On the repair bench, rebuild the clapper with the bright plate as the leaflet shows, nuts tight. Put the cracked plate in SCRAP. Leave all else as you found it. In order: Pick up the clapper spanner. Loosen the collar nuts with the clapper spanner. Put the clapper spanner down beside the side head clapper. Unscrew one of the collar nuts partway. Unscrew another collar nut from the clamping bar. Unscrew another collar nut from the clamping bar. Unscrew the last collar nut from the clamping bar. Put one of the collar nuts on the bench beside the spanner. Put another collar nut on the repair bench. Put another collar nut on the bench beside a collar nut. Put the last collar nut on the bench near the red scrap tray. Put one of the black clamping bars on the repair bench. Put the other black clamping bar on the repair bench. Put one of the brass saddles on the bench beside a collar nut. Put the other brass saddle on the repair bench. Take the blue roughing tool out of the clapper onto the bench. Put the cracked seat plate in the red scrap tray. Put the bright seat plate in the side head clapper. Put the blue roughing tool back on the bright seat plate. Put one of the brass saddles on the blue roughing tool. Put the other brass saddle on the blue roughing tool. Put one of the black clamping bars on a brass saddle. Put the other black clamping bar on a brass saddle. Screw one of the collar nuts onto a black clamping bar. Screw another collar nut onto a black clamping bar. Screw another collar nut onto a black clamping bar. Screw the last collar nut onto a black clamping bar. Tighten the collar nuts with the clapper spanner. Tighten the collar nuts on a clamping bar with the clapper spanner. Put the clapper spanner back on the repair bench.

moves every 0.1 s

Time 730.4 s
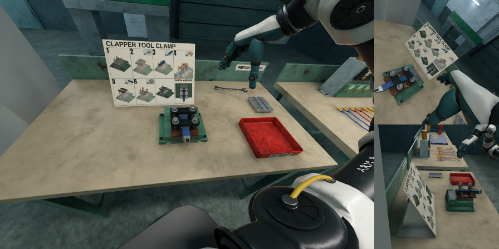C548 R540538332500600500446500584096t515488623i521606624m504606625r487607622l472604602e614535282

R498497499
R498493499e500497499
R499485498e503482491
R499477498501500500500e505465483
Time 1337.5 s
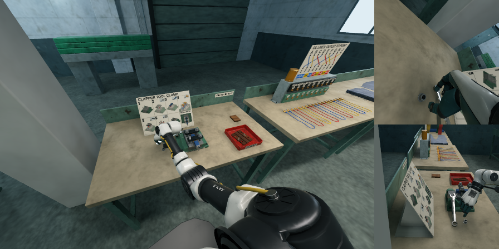C540 R459663387506597524402501521017t515524625i515569625m506544574r490540566l478539560e510617299

hold
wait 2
R500498500
hold
hold
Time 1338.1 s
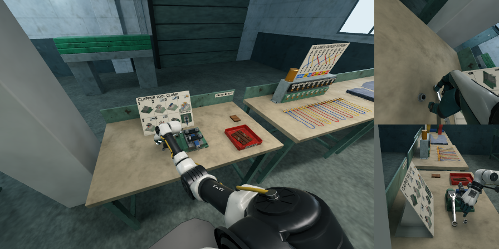C540 R459663387506597524402500521017t515524625i515569625m506544574r490540566l478539560e510617300

hold
R500503498
R501509498500499500500
R501518497
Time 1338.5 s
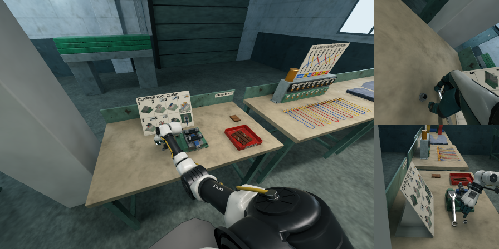C540 R459665387505597524402500520017t515524625i515569625m506544574r490540566l478539560e510617300

R501522498
R500521498
R500516498
R500510498
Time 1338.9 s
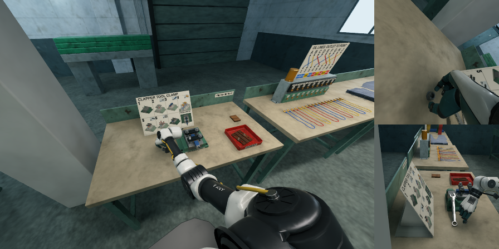C540 R459674386505597524402500520017t515524625i515569625m506544574r490540566l478539560e510617300

R500505498
R500501499
hold
hold
Rt500506500i500496501
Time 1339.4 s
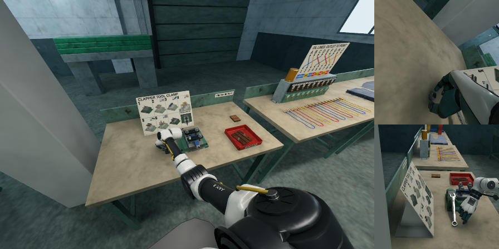C540 R459675386505597524402500520017t515524625i515569625m506544574r490540566l478539560e510616300

hold
Rt500506500i500495500
Rt500505500i500493500
Rt500505500i500493500
